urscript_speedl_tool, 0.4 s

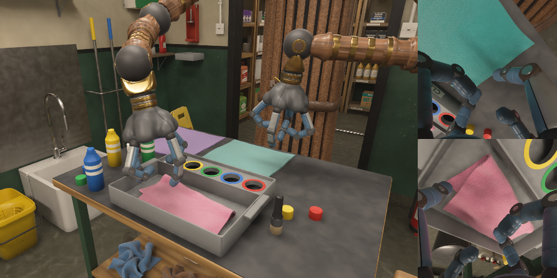R -112 354 622, 20 97 -14, 80 -24 -55, 101, tips 0 -90 179, 34 0 132, 0 30 179, -34 0 132. L 212 329 826, -10 99 7, 56 0 83, 37, tips 0 27 177, 35 0 132, 0 -30 178, -34 0 132. Base. Camera 428, 0 37 93, 100 0 0

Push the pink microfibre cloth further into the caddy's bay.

speedl(in_tool([0.000, -0.004, 0.017, 0.00, 0.00, 0.00]), a=5) # right
rq_move(123) # right
set_thumb([0.000, 0.000, 0.000]) # right
set_index([0.000, 0.000, 0.000]) # right
set_middle([0.000, 0.000, 0.000]) # right
set_ring([0.000, 0.000, 0.000]) # right
speedl(in_tool([0.000, 0.000, 0.000, 0.00, 0.00, 0.00]), a=5) # left
rq_move(206) # left
set_thumb([0.000, 0.000, 0.000]) # left
set_index([0.000, 0.000, 0.000]) # left
set_middle([0.000, 0.000, 0.000]) # left
set_ring([0.000, 0.000, 0.000]) # left
set_base([0.000, 0.000, 0.000])
